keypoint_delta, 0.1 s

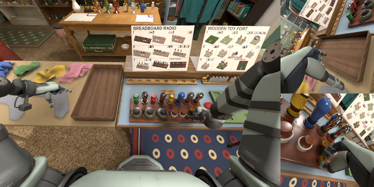R 324 583 259, 0 100 0, 43 0 90, 17, tips 12 24 104, 21 54 105, 6 54 105, -9 36 47. L -374 422 283, 0 100 0, -52 0 -86, 61, tips 12 11 103, 13 -89 104, 5 -36 62, -9 -34 55. Base. Camera 1397, 0 80 59, 100 -1 0

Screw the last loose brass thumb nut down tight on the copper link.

R501500500500500517499500483t502517495i497491497m499494497r500499500 L501500500497500496502500503t500500500i500499500m500500500r500500500 B500500500
